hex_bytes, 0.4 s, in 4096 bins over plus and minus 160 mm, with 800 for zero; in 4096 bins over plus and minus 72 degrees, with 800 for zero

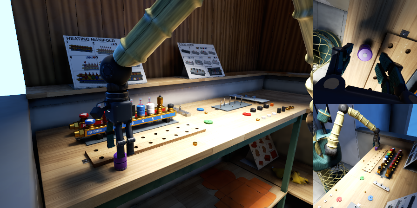R -111 264 513, 0 100 0, -57 0 82, 66. Base. Camera 1218, 0 25 97, 100 0 0

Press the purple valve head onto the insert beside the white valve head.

8127FA983800800800877800800800
